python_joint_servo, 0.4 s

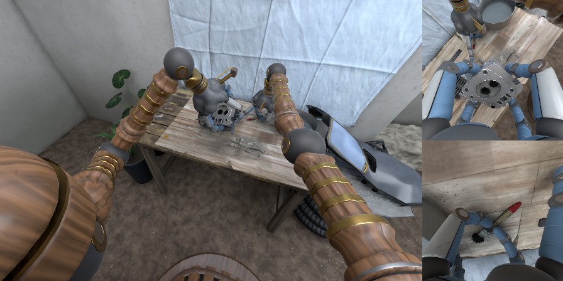R joints -19 71 7 27 -5 -91 -21, 929 29 3, 11 7 -99, 80 59 13, 9, tips 0 -14 164, 146 0 158, 0 15 164, -142 0 161. L joints 48 55 -53 129 64 -104 136, 653 160 207, 44 -38 -81, -24 -92 30, 86, tips 0 51 178, 50 -1 178, 1 -54 178, -58 -1 178. Torso joints 17. Camera 112 29 642, 64 23 -73, 33 -94 0
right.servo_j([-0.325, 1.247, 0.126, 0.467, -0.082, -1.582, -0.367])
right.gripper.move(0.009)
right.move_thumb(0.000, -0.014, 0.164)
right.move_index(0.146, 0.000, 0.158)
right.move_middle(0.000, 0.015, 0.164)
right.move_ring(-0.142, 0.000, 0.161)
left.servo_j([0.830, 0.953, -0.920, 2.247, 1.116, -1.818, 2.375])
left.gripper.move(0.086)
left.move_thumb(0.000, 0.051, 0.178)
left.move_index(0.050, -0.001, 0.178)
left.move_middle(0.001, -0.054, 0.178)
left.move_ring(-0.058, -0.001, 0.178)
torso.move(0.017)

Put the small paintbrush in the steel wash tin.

right.servo_j([-0.325, 1.244, 0.127, 0.469, -0.081, -1.580, -0.368])
right.gripper.move(0.000)
right.move_thumb(0.000, -0.013, 0.162)
right.move_index(0.137, 0.000, 0.164)
right.move_middle(0.000, 0.011, 0.160)
right.move_ring(-0.140, 0.000, 0.162)
left.servo_j([0.830, 0.957, -0.917, 2.249, 1.119, -1.820, 2.378])
left.gripper.move(0.070)
left.move_thumb(-0.001, 0.029, 0.170)
left.move_index(0.029, 0.002, 0.171)
left.move_middle(-0.011, -0.016, 0.162)
left.move_ring(-0.017, -0.011, 0.162)
